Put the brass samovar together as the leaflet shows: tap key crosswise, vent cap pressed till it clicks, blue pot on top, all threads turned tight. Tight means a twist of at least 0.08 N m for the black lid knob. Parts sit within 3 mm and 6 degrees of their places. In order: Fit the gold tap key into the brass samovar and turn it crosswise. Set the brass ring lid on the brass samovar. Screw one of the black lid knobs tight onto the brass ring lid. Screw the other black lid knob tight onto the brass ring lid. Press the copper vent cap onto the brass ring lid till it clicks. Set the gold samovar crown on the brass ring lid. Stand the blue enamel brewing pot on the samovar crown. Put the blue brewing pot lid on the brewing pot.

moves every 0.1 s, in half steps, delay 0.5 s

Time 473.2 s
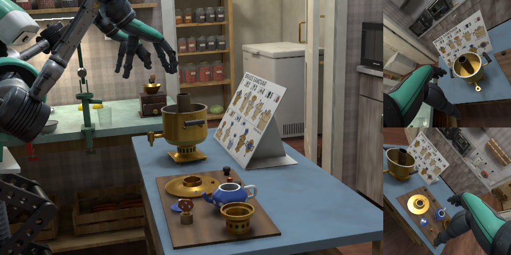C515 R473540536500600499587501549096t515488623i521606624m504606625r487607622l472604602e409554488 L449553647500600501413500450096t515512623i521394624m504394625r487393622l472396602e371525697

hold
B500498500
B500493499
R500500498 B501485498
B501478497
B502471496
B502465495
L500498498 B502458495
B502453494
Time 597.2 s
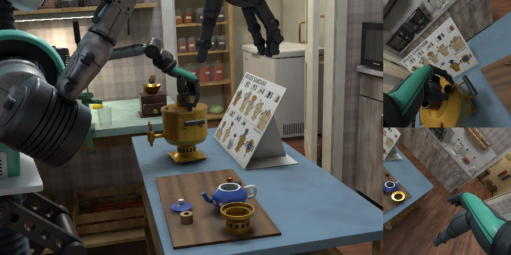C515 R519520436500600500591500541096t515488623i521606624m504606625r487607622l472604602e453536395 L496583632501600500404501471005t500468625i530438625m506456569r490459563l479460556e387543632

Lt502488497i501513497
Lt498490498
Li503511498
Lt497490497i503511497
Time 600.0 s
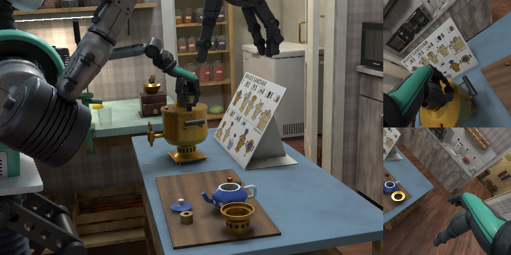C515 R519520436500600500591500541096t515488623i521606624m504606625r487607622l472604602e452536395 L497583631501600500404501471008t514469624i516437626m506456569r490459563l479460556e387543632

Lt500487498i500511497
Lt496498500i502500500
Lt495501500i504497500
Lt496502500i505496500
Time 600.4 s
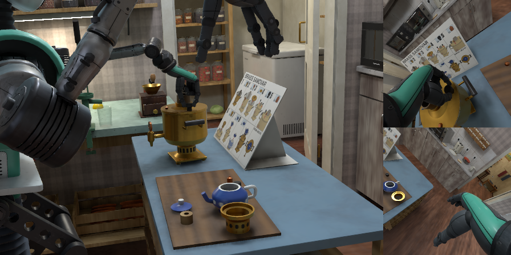C515 R519520436500600500591500541096t515488623i521606624m504606625r487607622l472604602e453536395 L496583631501600500404501471005t508468625i523439626m506456569r490459563l479460556e387543632

Lt500504499i501495500
Lt506507500i494493500
Lt512507500i488493500
Lt513506500i487495500
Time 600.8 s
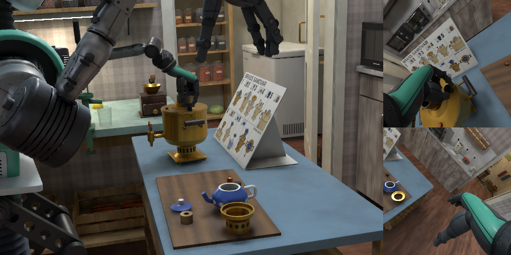C515 R519520436500600500591500541096t515488623i521606624m504606625r487607622l472604602e452536395 L496583631501600500404501471001t502466625i527443625m506456569r490459563l479460556e387543632

Lt510500499i492500499
Lt505494499i497507499
Lt502488498i500512498
Lt498488498i501513498
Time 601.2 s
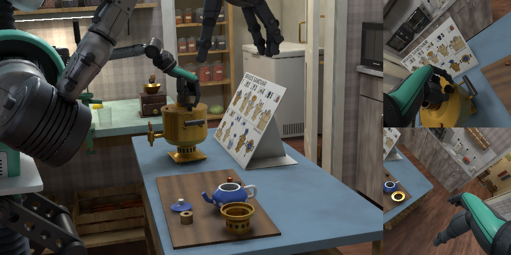C515 R519520436500600500591500541096t515488623i521606624m504606625r487607622l472604602e453536395 L496583632501600500404501471010t503471625i526435625m506456569r490459563l479460556e387543632

hold
Li503511497
Lt497490498i504511497
Lt497489498i505512497
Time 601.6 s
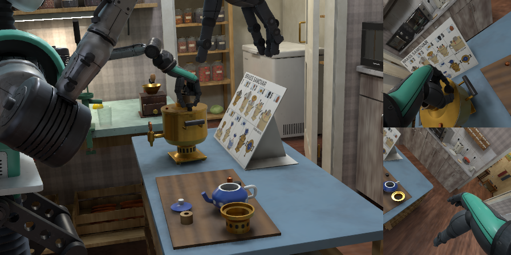C515 R519520436500600500591500541096t515488623i521606624m504606625r487607622l472604602e453536395 L497583631501600500404501471009t515470624i516436625m506456569r490459563l479460556e387543632

Lt497488498i504512497
Lt497487498i503512497
Lt499487498i502512497
Lt500487498i501512497
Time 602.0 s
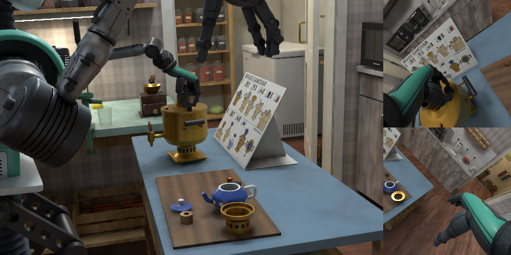C515 R519520436500600500591500541096t515488623i521606624m504606625r487607622l472604602e453536395 L497583631501600500404501471008t513469624i517436626m506456569r490459563l479460556e387543632

Lt496497499i503501500
Lt495500499i503498500
Lt494501499i504496500
Lt497503500i502496500
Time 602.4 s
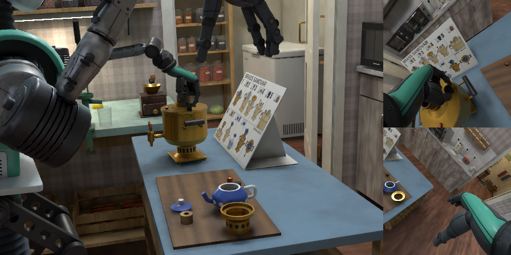C515 R519520436500600500591500541096t515488623i521606624m504606625r487607622l472604602e453536395 L496583631501600500404501471003t506467625i525441625m506456569r490459563l479460556e387543632

Lt504506500i497494500
Lt511508500i490493500
Lt514507500i487494500
Lt511503500i490498500
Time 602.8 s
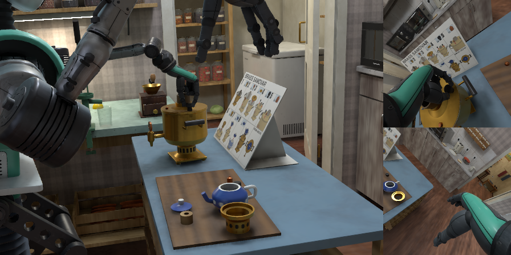C515 R519520436500600500591500541096t515488623i521606624m504606625r487607622l472604602e453536395 L496583631501600500404501471002t501466624i528442625m506456569r490459563l479460556e387543632

Lt506496499i495504499
Lt503489498i499510498
Lt502487498i501513498
Lt499490498
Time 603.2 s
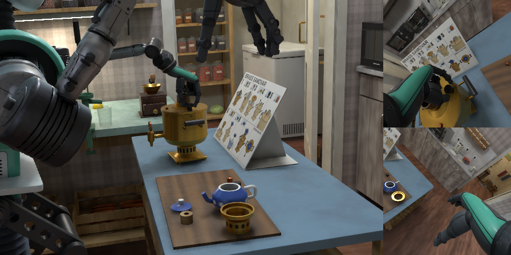C515 R519520436500600500591500541096t515488623i521606624m504606625r487607622l472604602e453536395 L496583632501600500404501471012t507472624i523434625m506456569r490459563l479460556e387543632

Lt498490498i502511497
Lt497490498i503511497
Lt496489498i504512497
Lt496488498i505512497
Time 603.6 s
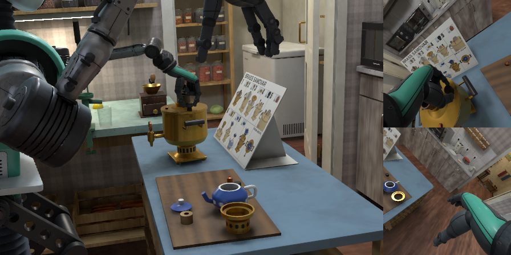C515 R519520436500600500591500541096t515488623i521606624m504606625r487607622l472604602e453536395 L497583631501600500404501471008t515469624i516436625m506456569r490459563l479460556e387543632

Lt496487498i504512497
Lt496487498i503512497
Lt496487497i501510497
Lt497487497i500509497
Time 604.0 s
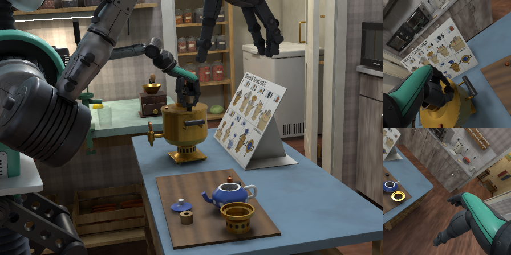C515 R519520436500600500591500541096t515488623i521606624m504606625r487607622l472604602e453536395 L497583631501600500404501471008t513469624i517437626m506456569r490459563l479460556e387543632

Lt498493499i501503499
Lt495502500i504495501
Lt491508501i506490503
Lt492509500i505490502
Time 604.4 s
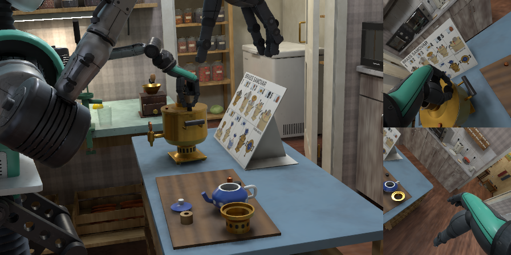C515 R519520436500600500591500541096t515488623i521606624m504606625r487607622l472604602e452536395 L496583631501600500404501471000t510466625i524444625m506456569r490459563l479460556e387543632

Lt499509500i499490501
Lt509508499i492491500
Lt514507500i487493500
Lt499500500i500501500
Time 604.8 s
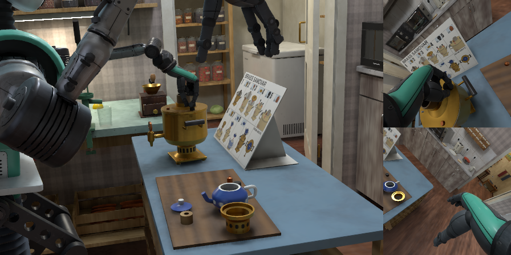C515 R519520436500600500591500541096t515488623i521606624m504606625r487607622l472604602e453536395 L496583631501600500404501471000t505460624i526447623m506456569r490459563l479460556e387543632

Lt500500501i499501500m500500502r500500501
Lt505502500i495501500m500500505r500500502l500501502
Lt509503500i492499500l500501503
Lt506500500i493503500r500500502
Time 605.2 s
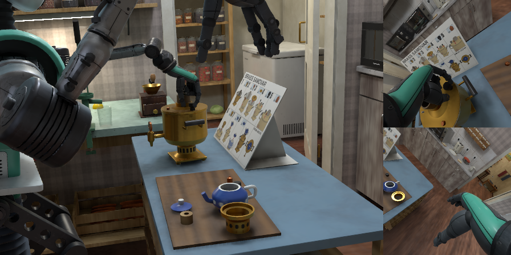C515 R519520436500600500591500541096t515488623i521606624m504606625r487607622l472604602e452536395 L497583631501600499404501471013t508472624i522432625m506456569r490459563l479460556e388543632

L496496503i497506499l500500502
L496490503t501498500i498507499r500501501
L495488504i498508498
L497486501i498506499
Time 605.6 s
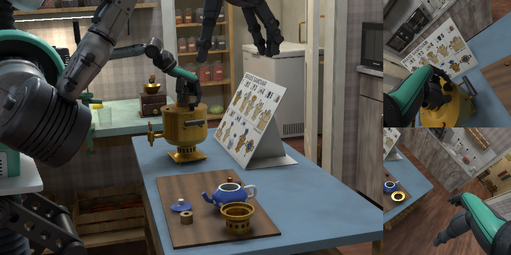C515 R519520436500600500591500541096t515488623i521606624m504606625r487607622l472604602e452536395 L497583631501600499404501471015t511473625i520430626m506456573r490459564l479461557e388543632

L500486500
L501488498i499503499
L500488500i499499500
L500488500i500497500
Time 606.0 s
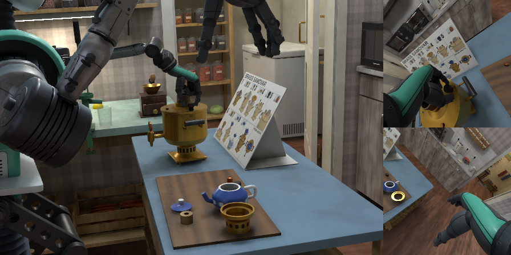C515 R519520436500600500591500541096t515488623i521606624m504606625r487607622l472604602e453536395 L497582631501600500404501471013t515472625i515433626m507456574r490460566l478461560e387542632

L500486500
L500488500
L498488499
hold
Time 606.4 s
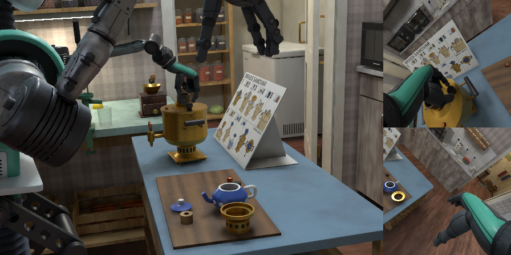C515 R519520436500600500591500541096t515488623i521606624m504606625r487607622l472604602e453536395 L496580631501600500404501471010t515472625i515438625m507456574r490460566l478461560e388542632

L500496500
hold
hold
hold
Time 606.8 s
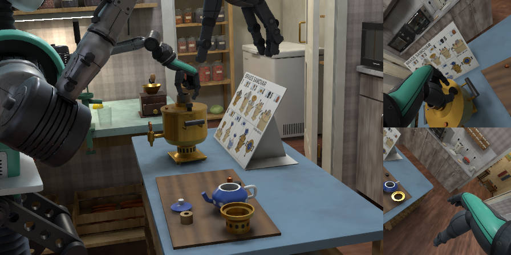C515 R519520436500600500591500541096t515488623i521606624m504606625r487607622l472604602e453536395 L496577632501600500404501471011t515472625i515435625m507456574r490460566l478461560e388541632

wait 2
Lt500502500i500497501
Lt500510501i500487502m499500508
Lt500523501i503476502m498489532
Lt500530500i505475501m498462547
Lt500529498i507475498m499442539
Li506483497m502450517
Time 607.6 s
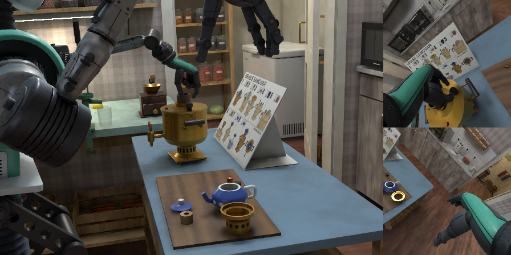C515 R519520436500600500591500541096t515488623i521606624m504606625r487607622l472604602e453536395 L496576631501600500404501471012t515472625i515434625m507456574r490460566l478461560e388541632

Lt500510497i504490497m502473502
Lt500504499m502490499
hold
Lm500499500
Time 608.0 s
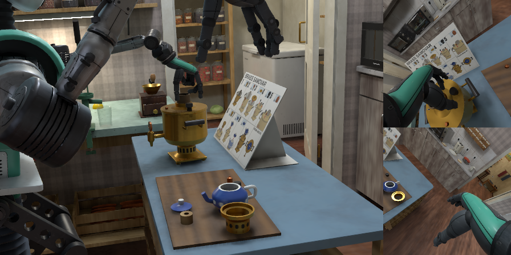C515 R519520436500600500591500541096t515488623i521606624m504606625r487607622l472604602e453536395 L496576631501600500404501471074t515502625i520404627m504422623r490460566l478461560e388541632

L500500500500498500500t500492502i500501500m500504500
L500500500500492500500t500488501i500506499m500510500
L500500500500486500500t500488501i500508499m500512500
L499500502500480500500t500489500i500506499m500512500
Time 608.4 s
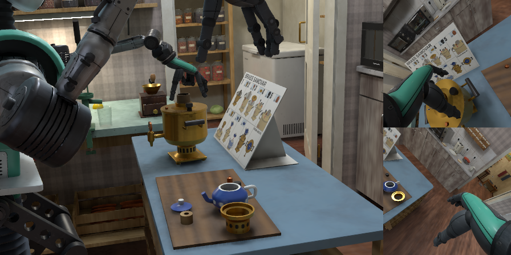C515 R519520436500600500591500541096t515488623i521606624m504606625r487607622l472604602e453536395 L496576631501600500404501471096t515512623i524398626m507394625r490460566l478461560e388541632

L499500502500474500500t500489500i500508499m500512500
L499500502500472500500t500489500i500512500m500512500
L500500500500472500500t500489500i500512500m500512500
L500504500500478500500t500490500i500512500m500512500
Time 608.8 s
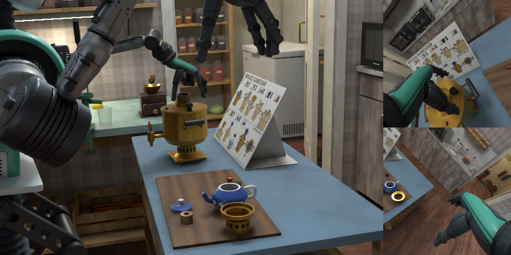C515 R519520436500600500591500541096t515488623i521606624m504606625r487607622l472604602e453536395 L496576632501600500406501465082t515501625i524406626m507403625r490460566l478461560e388541632

L500508500500484500500t500491500i500512500m500512500
L499518502t500491500i500505500m500505500
L499526502t500497500i500505500m500504500
L500530500t500497500m500502500
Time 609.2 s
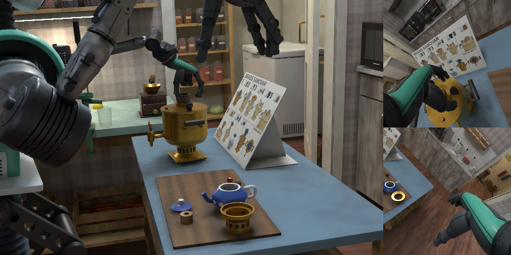C515 R519520436500600500591500541096t515488623i521606624m504606625r487607622l472604602e453536395 L496577632501600500415501448055t515488625i524418625m506418625r490460566l478461560e390541632

L500524500t500498499m500503499l500500499
L500514500t501491498i500505499m500506499r500499498l501500498
Lt500499500i501500500m500500501r500500501l501500500
Li500499500m500499501r500500501
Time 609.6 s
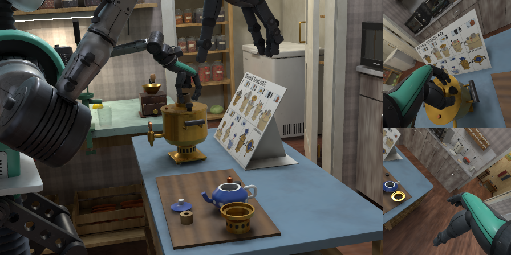C515 R519520436500600500591500541096t515488623i521606624m504606625r487607622l472604602e453536395 L496581632501600500419501442034t515478625i524429625m506429625r490460566l478461560e391542631

Lt500501501i500502501m500502501l500500501
Lt500496500i500504500m500506500
Lt500495500i500505500
Lt500495500i500506500m500506500
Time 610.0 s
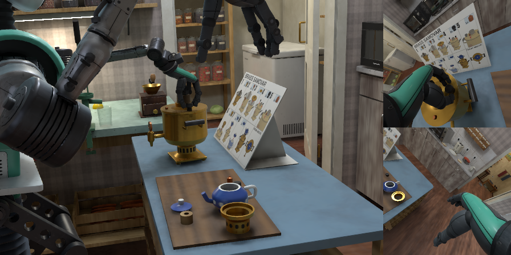C515 R519520436500600500591500541096t515488623i521606624m504606625r487607622l472604602e453536395 L496584632501600500419501442025t515473623i524433625m506433625r490460565l479461559e391544631

Lt500496500i500505500m500501500
Lt499500500i500501500m500502499
Lt501491497i499504498m500505497r500500499l500500499
Lt501483495i498508497m499509496r500500497l500500497
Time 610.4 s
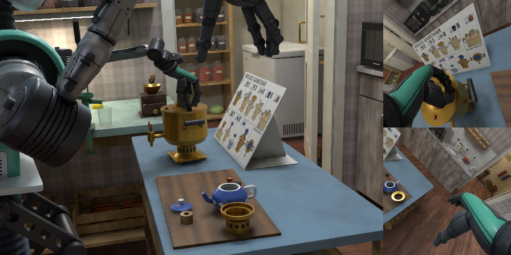C515 R519520436500600500591500541096t515488623i521606624m504606625r487607622l472604602e453536395 L496584632501600500419501442021t515472624i524435625m506436626r490460566l479461560e391544631

Ll501500497
Lr500500497
Lm500508497r500500497l501499498
Lt502485495l500500498
Lr500500497l500500498
Lr500500497l500500498
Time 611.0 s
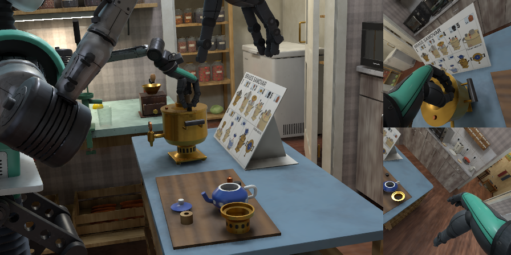C515 R519520436500600500591500541096t515488623i521606624m504606625r487607622l472604602e453536395 L496584632501600500419501442016t515469624i524438625m506438625r490460564l479461557e391544631

hold
Lr500499497l500499498
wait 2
Lr499499499l500499499
L500500500
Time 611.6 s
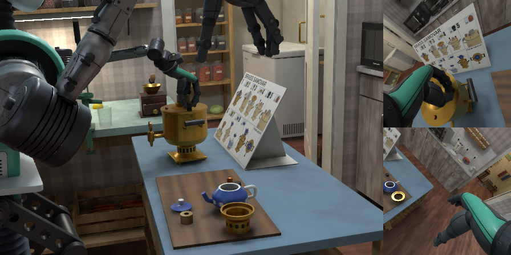C515 R519520436500600500591500541096t515488623i521606624m504606625r487607622l472604602e453536395 L496584632501600500419501442016t515469624i524438625m506438625r490460559l479460553e391544631

L502502501
L500506500r500498499
L500506500500508500500
L500506500499516502500t502483495i499509498m500509497
L500504500499520502500t502481494i499510497
L500504500500520500500t501478492i498511496m500510496e489494503
L500506500500520500500
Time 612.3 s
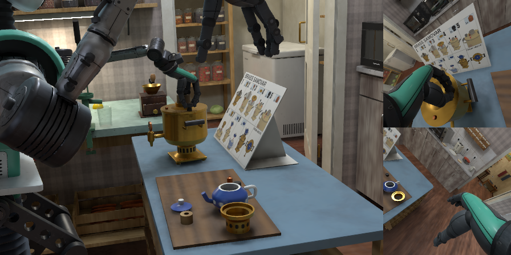C515 R519520436500600500591500541096t515488623i521606624m504606625r487607622l472604602e453536395 L497584632501600500419501442016t515469624i524438625m506438625r490458556l478459551e391544631

L498506499500522500500
L500506500499522502500
L501504498499520502500
L501504498500516500500
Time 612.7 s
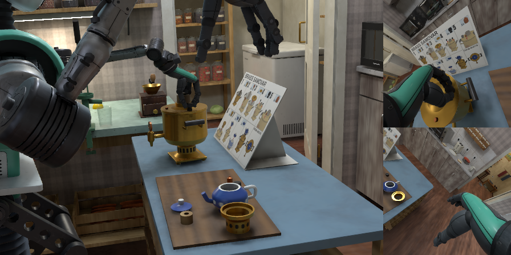C515 R519520436500600500591500541096t515488623i521606624m504606625r487607622l472604602e452536395 L497584632501600500413501451016t517469624i524438625m506439625r490457556l478459551e389543632

L500506500500510500500t498479492
L500504500500508500500
L500504500499508502500
L500504500499508502500
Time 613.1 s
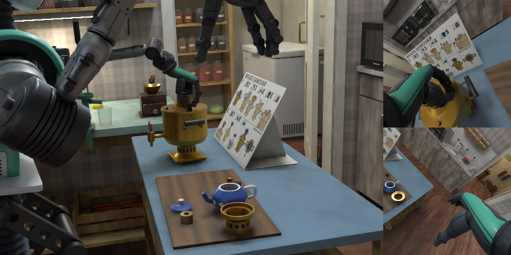C515 R519520436500600500591500541096t515488623i521606624m504606625r487607622l472604602e452536395 L497584632501600500406500466016t518469624i523438625m506439625r490457556l478459551e388543632

L500504500500508500500t497479493
L500500500500498500500
hold
Lt496479493
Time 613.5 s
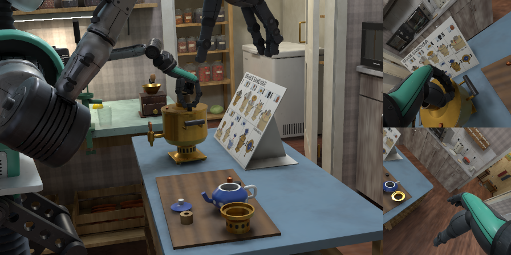C515 R519520436500600500591500541096t515488623i521606624m504606625r487607622l472604602e452536395 L497584632501600500404501472015t518469624i523438625m506439625r490457556l478459551e388543632

hold
hold
L500500500500496500500
L500500500500492500500
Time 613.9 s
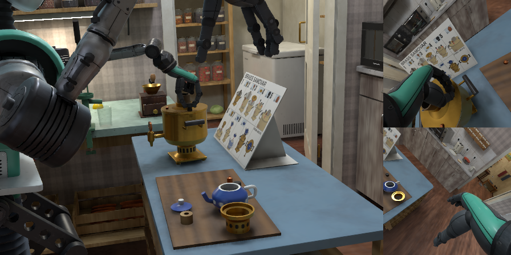C515 R519520436500600500591500541096t515488623i521606624m504606625r487607622l472604602e452536395 L497584632500600499404500472016t517469624i523438625m506439625r490457556l478459551e388543632

L500500500500492500500
L499498502500494500500t497484495i499508498m500507498
L499498502500496500500t499494498i500503499m500502499
Lt501500500i500499500m500500499
Lt500501500i500499500m500499500
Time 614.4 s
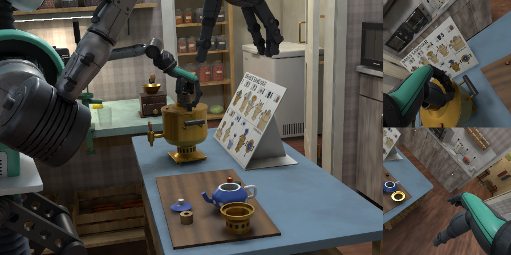C515 R519520436500600500591500541096t515488623i521606624m504606625r487607622l472604602e452536395 L497584632500600500405500470016t516469624i523438625m506439625r490457556l478459551e388543632

Lt500502500i499498500m500498500
L500500500t500502500i499498500m500498500
Lt500505500i500494500m500493500r500501501l500501501
Lt499507500i500492500m500491500r500501502l500501504
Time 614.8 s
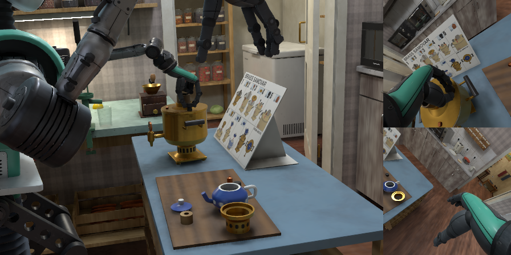C515 R519520436500600500591500541096t515488623i521606624m504606625r487607622l472604602e452536395 L497584632500600500406500466019t517471624i524437625m506438625r490457556l478459551e388543632

Lt499505500i500494500m500493500r500502506l500501503
Lt499503500r500501504l501501506
Lr500501507
Ll501501504
Lr500501503
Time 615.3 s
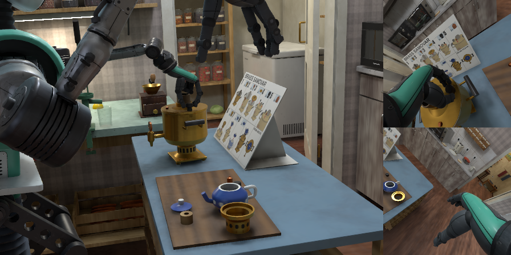C515 R519520436500600500591500541096t515488623i521606624m504606625r487607622l472604602e453536395 L497584632500600500406500466030t516476624i523431625m506431625r490458557l478459553e388543632

Lr500500501
Lr500500501
hold
hold
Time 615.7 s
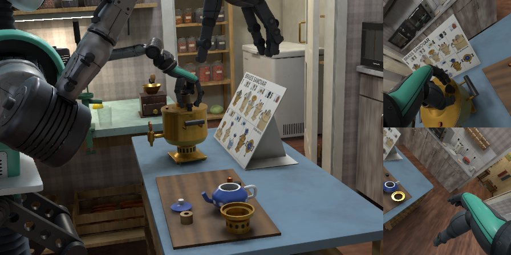C515 R519520436500600500591500541096t515488623i521606624m504606625r487607622l472604602e452536395 L497584632500600499406500466036t516479624i523428625m506428625r490459565l479461559e388543632

L500498500500494500500
L500498500500488500500
L501498498500482500500
L501500498500478500500
L499500497500478500500
L498500499500478500500
L498498499500482500500
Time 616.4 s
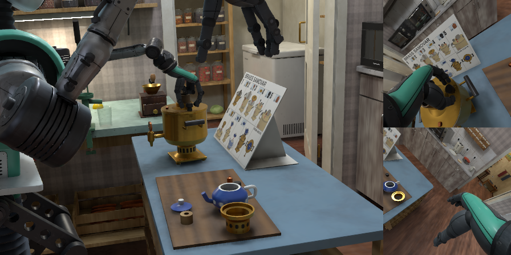C515 R519520436500600500591500541096t515488623i521606624m504606625r487607622l472604602e452536395 L497584632500600499407500464036t516479624i523428625m506428625r490460566l479461559e388543632

L500498500500488500500
hold
hold
hold
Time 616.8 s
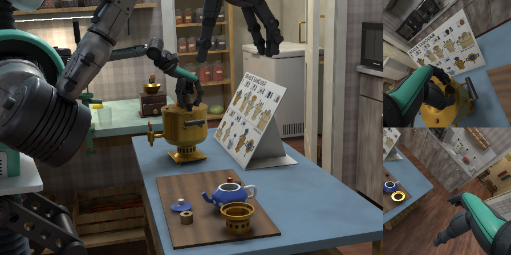C515 R519520436500600500591500541096t515488623i521606624m504606625r487607622l472604602e452536395 L497584632501600499414500448036t516479624i523428625m506428625r490460566l479461559e390543631

Lt499495500i500505500m500505500
hold
Lt500495500i500505500m500505500
Lt500495500i500505500m500505500
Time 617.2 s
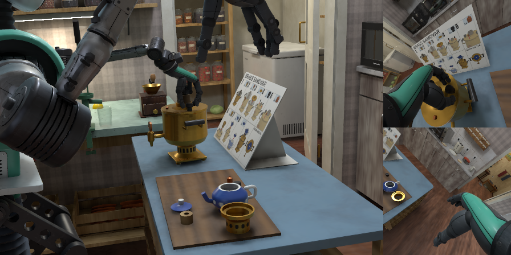C515 R519520436500600500591500541096t515488623i521606624m504606625r487607622l472604602e452536395 L497583632501600499417500444036t516479624i523428625m506428625r490460566l479461559e391543631

Lt500496500i500505500m500505500
Lt500496500i500505500m500505500
Lt500498500i500505500m500505500
Lt500497499i500502499m500502499
Lt501488496i499505498m500505497r500500498l500500498
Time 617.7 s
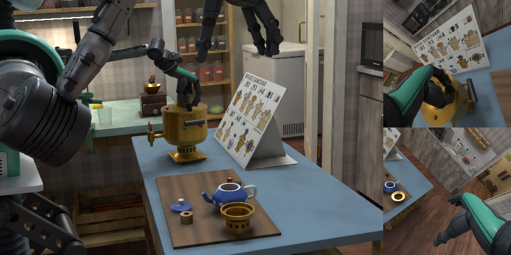C515 R519520436500600500591500541096t515488623i521606624m504606625r487607622l472604602e452536395 L497583632501600499417500444026t515474624i523433625m506433625r490460566l479461559e391543631

Lt502479493i499508497m499508496r500500497
Lt502477492i499510497m499510496l501500497
Li499511497r500500497
Lr500500497l501499497
Lm500510496r500500497
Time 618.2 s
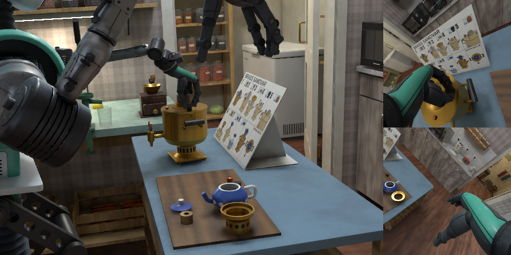C515 R519520436500600500591500541096t515488623i521606624m504606625r487607622l472604602e452536395 L497584632501600499417500444018t515471624i523438625m507438625r490460566l479461559e391543631

Lr500500497l500500498
Lr500500497l500500498
L503500499
L503502499
L502504501r500499498l500499499
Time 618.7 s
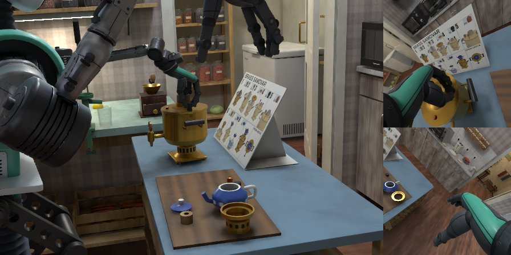C515 R519520436500600500591500541096t515488623i521606624m504606625r487607622l472604602e452536395 L497584632501600499417500444016t515469624i524439625m506438625r490460561l479460555e391543631

L500506500500504500500
L500506500500512500500
L502506501500520500500r499499499l500499499
L502506501500522500500
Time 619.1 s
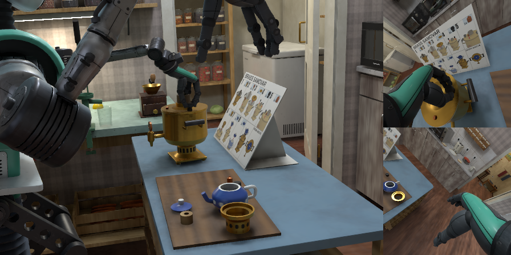C515 R519520436500600500591500541096t515488623i521606624m504606625r487607622l472604602e453536395 L497584632501600499417500444015t515469624i524439625m506438625r491460558l479460553e391543631

L502506501500520500500
L502506501499520502500i497510496r500498499
L502506501499522502500
L501506498500522500500
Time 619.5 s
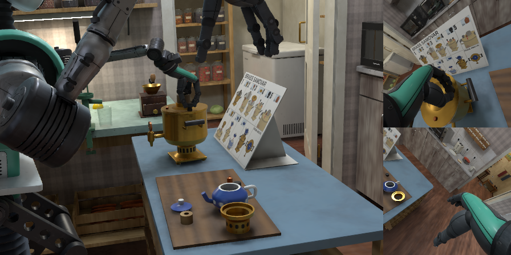C515 R519520436500600500591500541096t515488623i521606624m504606625r487607622l472604602e452536395 L497584632501600500413501450015t516469624i524439625m506439625r490459557l478459552e390543631

L501506498500518500500t498478492m500507497
L501506498500512500500
L503506499500510500500t496479493i499512496
L503506499500508500500
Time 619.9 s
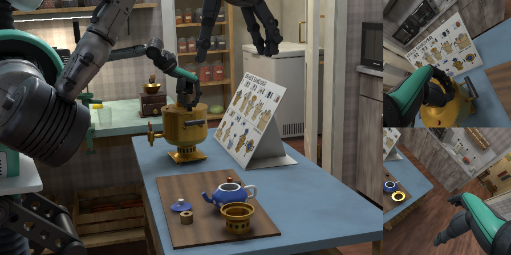C515 R519520436500600500591500541096t515488623i521606624m504606625r487607622l472604602e452536395 L497584632500600499407500464015t518470624i523439625m506440624r490457556l478458551e389544632

L503506499500508500500
L503506499500508500500t495479492i498511496
L501506498499508502500
L501506498499508502500
